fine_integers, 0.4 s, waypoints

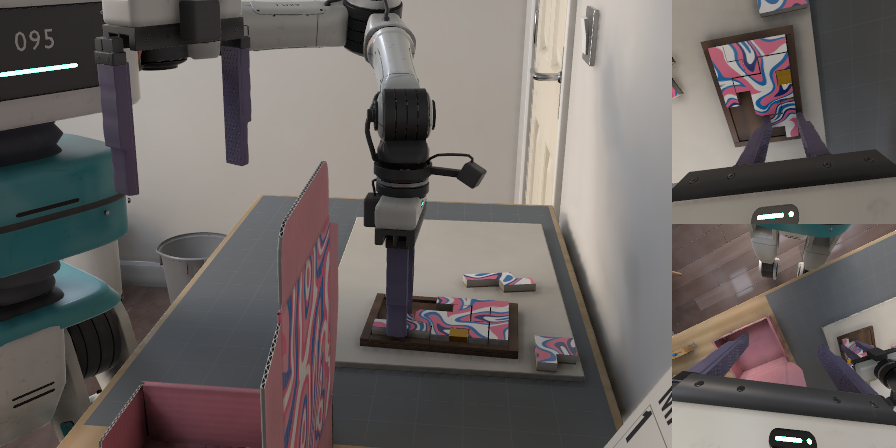R 372 12 282, 0 0 -100, 0 100 0, 128. L 429 297 36, 0 0 -100, 47 -88 0, 46. Base. Camera 1004 -509 491, -61 72 -32, 77 64 0
37240,1234,28167,-6,-31414,-3,12800,42887,29700,3617,-30446,-7691,27,4608,0,0,0

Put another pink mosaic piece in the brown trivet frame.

37232,1237,28171,-1,-31412,2,12800,42898,29697,3194,-30449,-7703,19,4133,-24,1,0
